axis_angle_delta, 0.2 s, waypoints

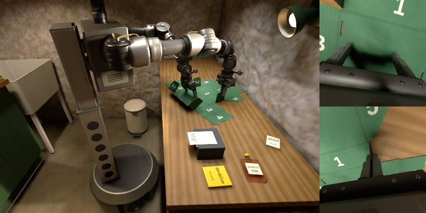R 680 -221 60, 0 1 -100, 3 -100 -1, 4. L 545 -65 17, 33 2 -94, 5 -100 0, 100. Base. Camera -48 -907 598, 32 76 -56, 91 -40 -2

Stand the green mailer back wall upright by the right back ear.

right position: 0.3 -0.5 -0.2; rotation: -0.79 0.12 -0.60 0.8; gripper: 0.0
left position: -0.1 0.3 -1.5; rotation: 0.43 0.54 -0.72 1.9; gripper: 10.0
base: 0.0 0.0 0.0
